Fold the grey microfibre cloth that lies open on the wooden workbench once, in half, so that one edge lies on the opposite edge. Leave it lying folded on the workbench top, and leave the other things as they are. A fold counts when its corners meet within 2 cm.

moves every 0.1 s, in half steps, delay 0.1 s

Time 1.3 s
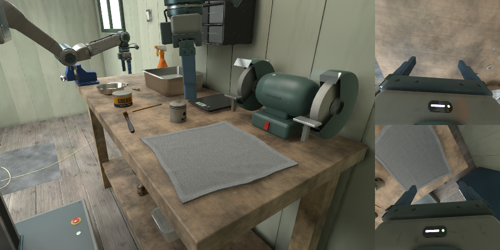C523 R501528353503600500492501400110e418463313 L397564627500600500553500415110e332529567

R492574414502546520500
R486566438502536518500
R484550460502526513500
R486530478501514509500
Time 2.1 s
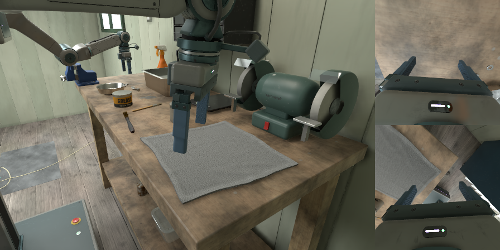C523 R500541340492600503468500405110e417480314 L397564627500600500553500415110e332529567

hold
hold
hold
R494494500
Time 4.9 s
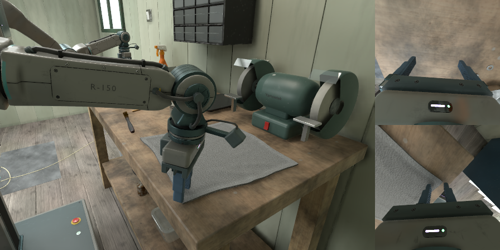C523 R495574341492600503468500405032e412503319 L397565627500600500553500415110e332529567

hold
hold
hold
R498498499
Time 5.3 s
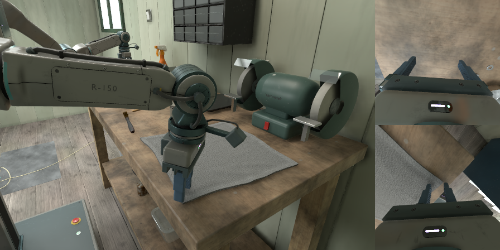C523 R495574341492600503468500405032e412503320 L397564627500600500553500415110e333529567

R499502497
R501506498
R501510498
R503510499
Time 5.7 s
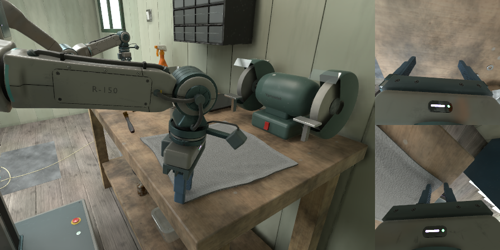C523 R496575341492600503468500405032e412505321 L397564627500600500553500415110e333529567

R503510499
R503508499
R503508499
R501508496
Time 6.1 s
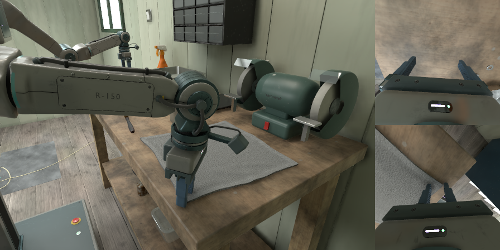C523 R497577340492600503468500405032e413507322 L397564627500600500553500415110e333529567

R496496501
R496496501
hold
hold
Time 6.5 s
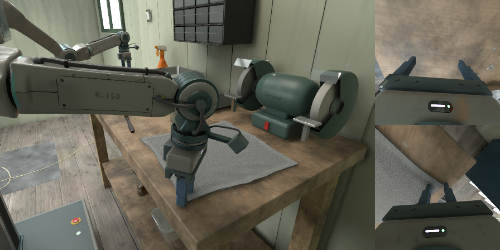C523 R497577340492600503468500405032e413507322 L397565627500600500553500415110e333529567

hold
hold
R496500499
R496504499499500502495
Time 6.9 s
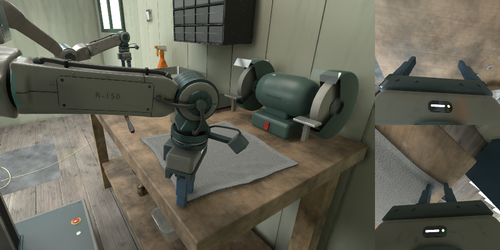C523 R496577340492600503468500405032e413507322 L397565627500600500553500415110e333529567

hold
hold
hold
R496502499500500500495
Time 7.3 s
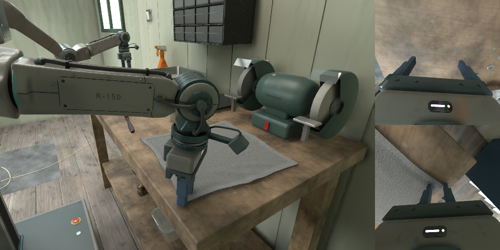C523 R496577341492600503468500405027e413507322 L397565628500600500553500415110e333529567

hold
R497502497498500499495
hold
R497502497498500499495
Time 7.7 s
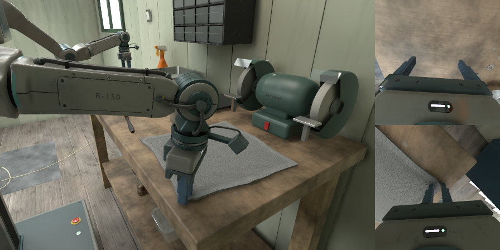C523 R496577341492600503468500405019e413507322 L397565628500600500553500415110e333529567

hold
R496502499499500502496
hold
R496502499499502502497
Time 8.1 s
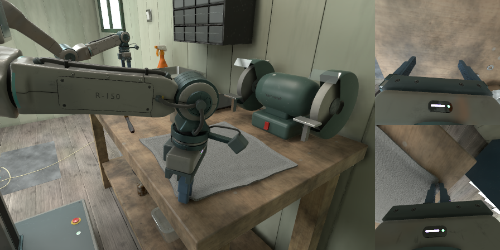C523 R496577341492600503468500405010e413507322 L397565628500600500553500415110e333529567

hold
R497502497500500500497
R497502497500500500500
hold
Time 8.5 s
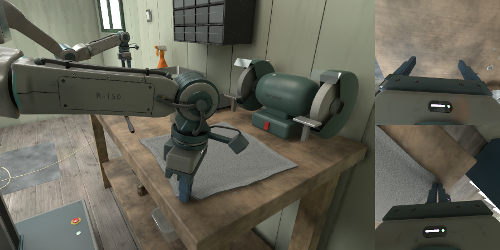C523 R496577341492600503468500405004e413507322 L397565628500600500553500415110e333529567

hold
R499482496492490499500
R505464493484480497505
R512450489476472496500
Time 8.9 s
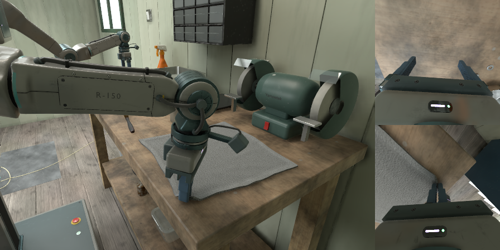C523 R497576340492600500471497404004e413506322 L397565627500600500553500415110e333529567

R519446488474466495500
R527454484472464494500
R530466481472464494500
R524480485480474495500
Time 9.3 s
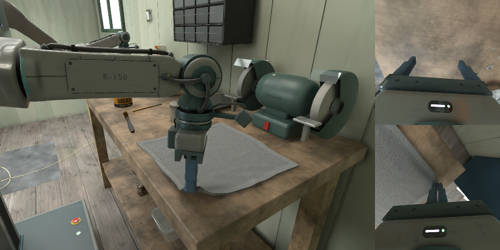C523 R501569338496599485489484402004e415506323 L397564627500600500553500415110e333529567

R514488490
R504494495494494498500
hold
hold
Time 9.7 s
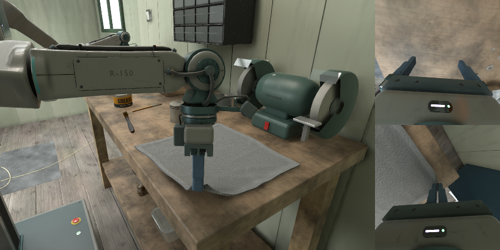C523 R503568336499598479495479402004e416508325 L397564627500600500553500415110e332529567

hold
R497496501
R496490505498496499500
R490472511496488499500
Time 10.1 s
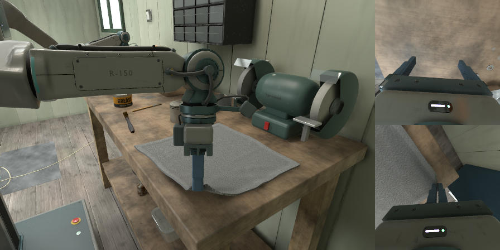C523 R503568337499598479495479402004e416508325 L397565627500600500553500415110e332529567

R483454519491478495500
R475444529487468493500
R468444537484462492500
R462448548484458492500
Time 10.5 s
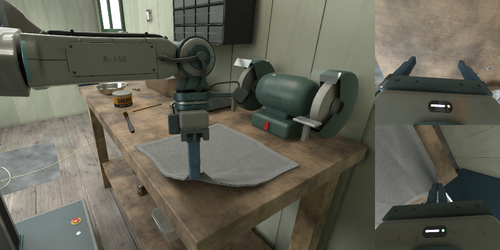C523 R500561340505596473509473404004e414501319 L397564627500600500553500415110e332529567

R457454555482456491500
R455460561482456491500
R451468566482456491500
R448474569482456491500
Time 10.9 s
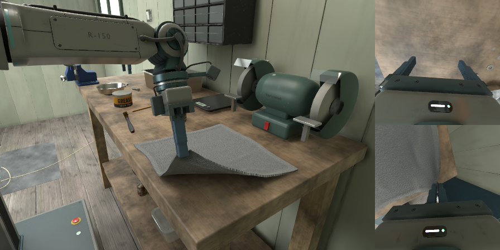C523 R494554349517593466529463412004e412492314 L397565627500600500553500415110e333529567

R445480572482456491500
R444484574482456491500
R443492577482456491500
R442498579482456490500
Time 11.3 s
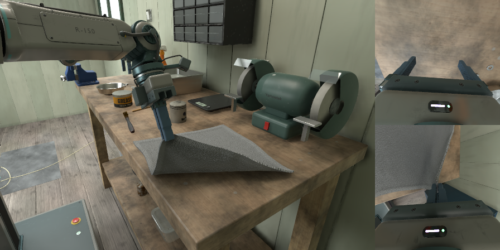C523 R486552361530588463547453425004e409494314 L397564627500600500553500415110e333529567

R440504579482456490500
R444510575482458490500
R449510565486464493500
R466508543489476494500
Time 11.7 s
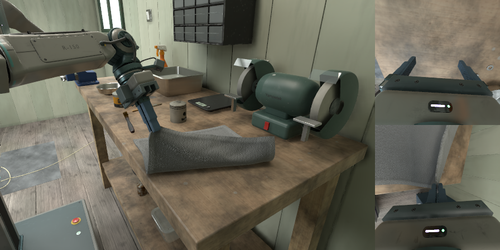C523 R477554373543583464560444443004e402511318 L397564627500600500553500415110e333529567

R481502523
hold
R497498501500498500500
hold
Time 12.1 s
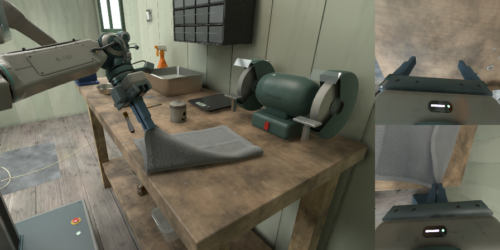C523 R475555376546581464562442447004e399517321 L397565628500600500553500415110e333529567

hold
hold
R482482526498496499500
R469470553498494499500
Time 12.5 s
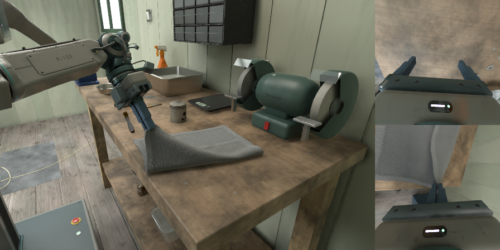C523 R475554376546581464562442447004e400516320 L397565627500600500553500415110e333529567

R456472582496492499500
R449486596494490498500
R448518598494490498500
R448544592494490498500
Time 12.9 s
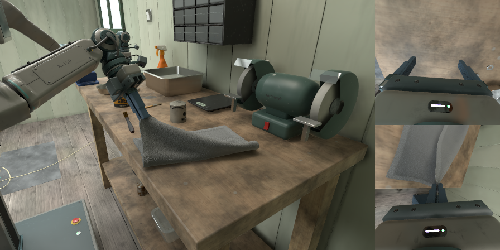C523 R468552390549580465564440452004e393540340 L397565627500600500553500415110e333529567

R454570575497492497500
R460586558497494497500
R470586536
R478574520498496499500
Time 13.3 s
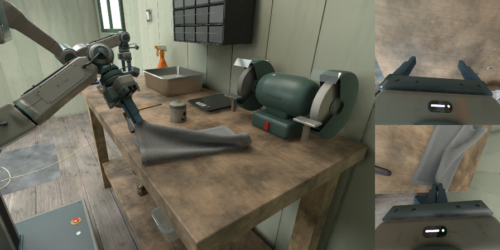C523 R462564401551579466565439455004e375556361 L397565628500600500553500415110e333529567

R488548509
hold
R498508499
hold
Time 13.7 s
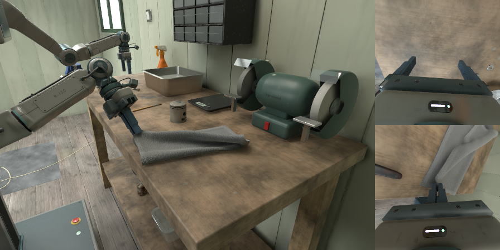C523 R461570402551579466566438457004e369558364 L397565628500600500553500415110e333529567

hold
hold
hold
hold
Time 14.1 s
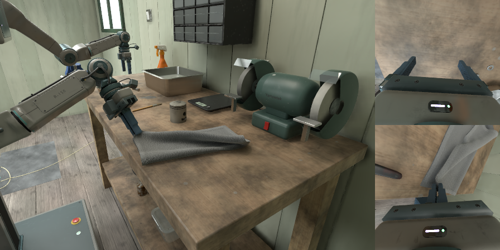C523 R461570402551579466566439457004e369558364 L397565628500600500553500415110e333529567

R499498496
hold
hold
hold
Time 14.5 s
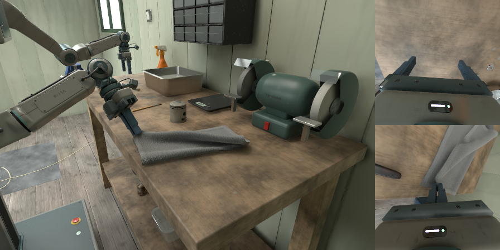C523 R461571402551579466566439457004e369558363 L397565628500600500553500415110e333529567

hold
R491498501
R484498503500500500520
R484498503
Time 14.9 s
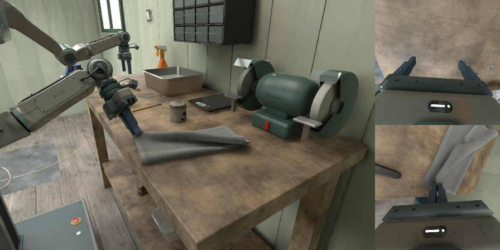C523 R460571402551579466566439457004e368558364 L397565628500600500553500415110e333529567

R489498500
hold
R498496499500502500508
R501478504502504501500
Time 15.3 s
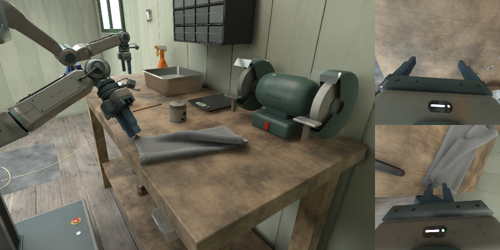C523 R459571402551579466566438457032e367558364 L397565628500600500553500415110e333529567

R504460508504506499500
R513452511511516500500
R526456509517528500500
R542464508521536501500
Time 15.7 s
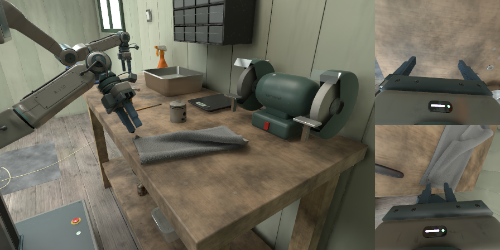C523 R460565404549580466562441449032e373558366 L397565628500600500553500415110e333529567

R555472507523540502500
R566478504523542502500
R575480503523542500500
R582484503523542500500
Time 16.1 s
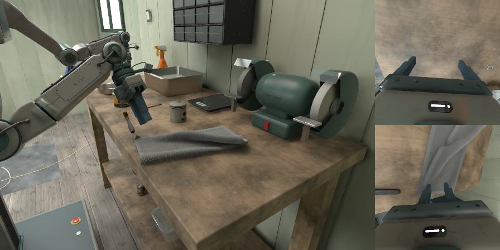C523 R470561405540585466549448430032e389555368 L397565628500600500553500415110e333529567

R588488504525542500500
R594492504525542500500
R601494502525542500500
R604498501523542500500
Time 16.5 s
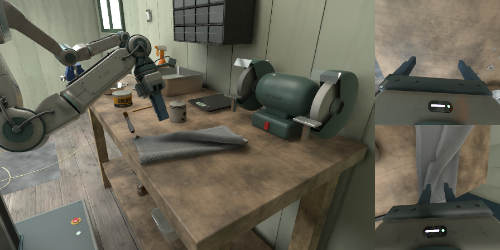C523 R485560406532589469531459414032e404550370 L397565628500600500553500415110e332529567

R606500501523542500500
R606502501523542500500
R607504502525542500500
R606506501525542500500
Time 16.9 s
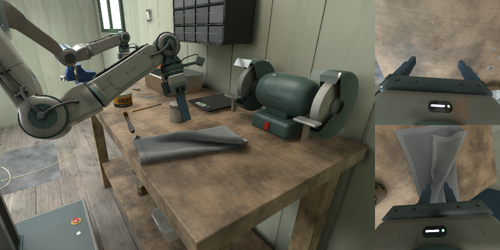C523 R502561406525593474510471405032e417543375 L397565628500600500553500415110e332529567

R603508503525542500500
R599508501523540500500
R593508501523540500500
R587508501524540498500
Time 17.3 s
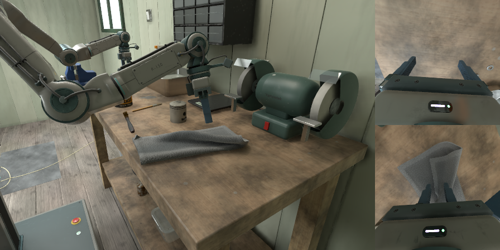C523 R518562406519596481488483402032e428536381 L397565628500600500553500415110e332529567

R580508501524542498500
R571508502524542498500
R561506501522540499500
R540504501517528500500
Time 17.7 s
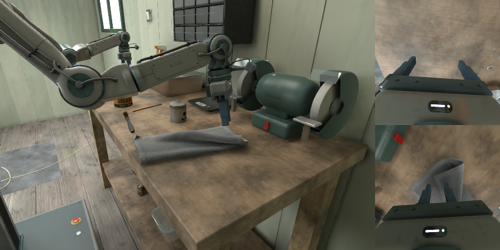C523 R530564407516598490466496406032e437528385 L397565628500600500553500415110e332529567

R521500501
hold
hold
hold
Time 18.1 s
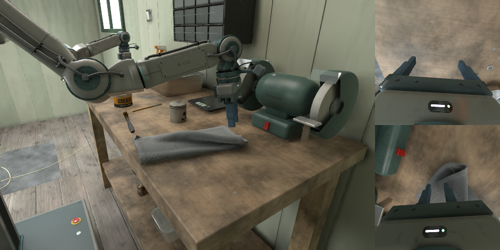C523 R533565407515599493459500409032e439526386 L397565628500600500553500415110e332529567

hold
hold
hold
hold
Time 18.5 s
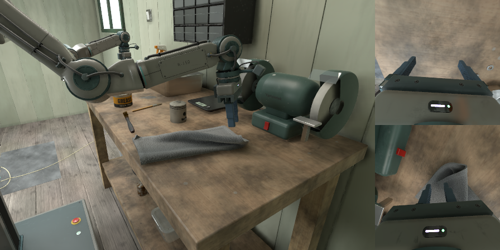C523 R533565407515599493459500409032e439526386 L397565628500600500553500415110e332529567

hold
hold
R496502494501512503500
R494510487504524506500
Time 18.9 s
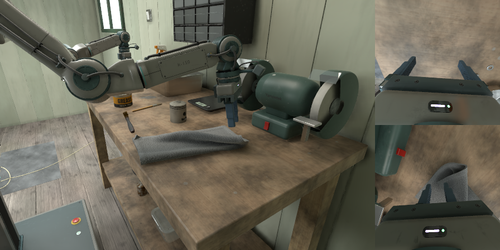C523 R533565407515599493459500409032e439526386 L397565628500600500553500415110e332529567

R495520485506532508500
R495528485507534511500
R494536492505530510500
R496538494504524508500
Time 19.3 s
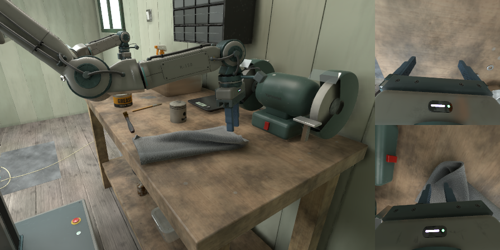C523 R533569405509599494444500417032e440524387 L397565628500600500553500415110e332529567

R496538499
R496532499
R498524499
R498518499500502500495
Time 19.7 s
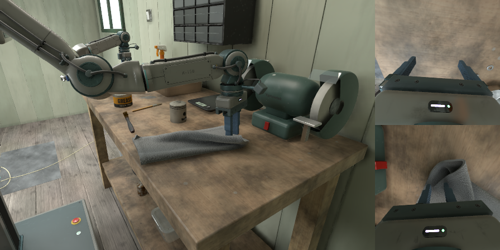C523 R533575405507600494439499421032e440524388 L397565628500600500553500415110e332529567

R496510499
R495504496
hold
R494500494
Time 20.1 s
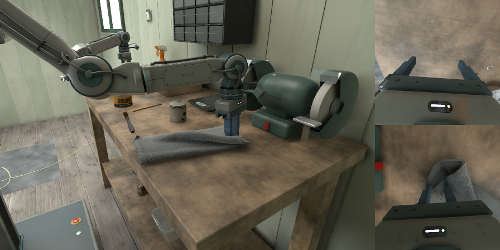C523 R532576404506600494438499422027e440524388 L397565628500600500553500415110e332529567

R492500493503500499495
R491500490
R491498490500500500495
R491498490500500500500
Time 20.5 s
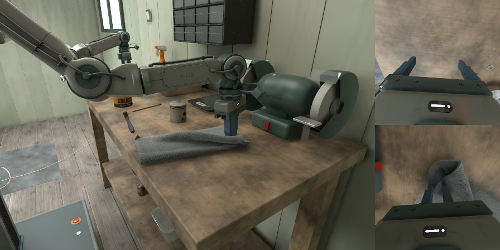C523 R531576403507600495438500421017e439525386 L397565628500600500553500415110e332529567

R494500492500500500495
R496500494
R497500497500500500497
hold
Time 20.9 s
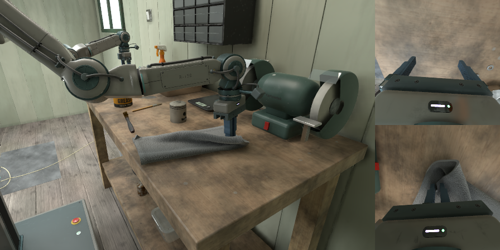C523 R531576402507600495438500421008e439526385 L397565628500600500553500415110e332529567

R498498499500500500497
hold
hold
R498482506498490495500
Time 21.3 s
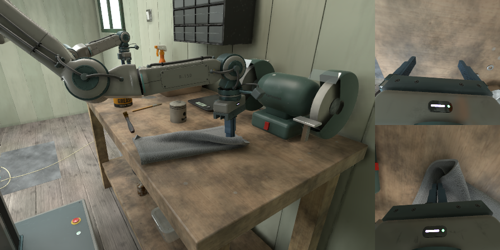C523 R531576402507600495438500422003e439526385 L397565628500600500553500415110e332529567

R498464512496482488497
R496450518494470481500
R495446520493464476500
R495450521492460474505
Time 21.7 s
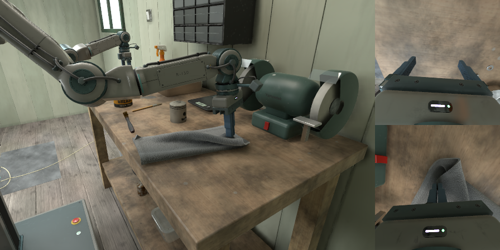C523 R531571404515599493449502414003e436529383 L397565628500600500553500415110e332529567

R496456522493458472500
R496462522493456472500
R498466523493456472500
R498472525492456474500
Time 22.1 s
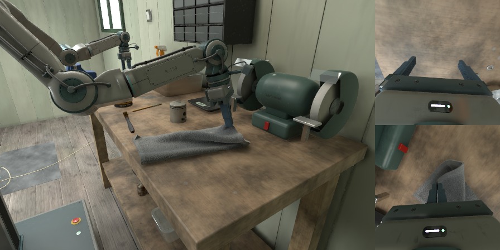C523 R531565408530595494467504406003e432532380 L397565628500600500553500415110e332529567

R498476525492458474500
R496482524491458471500
R498486525491458471500
R496492524491458471500
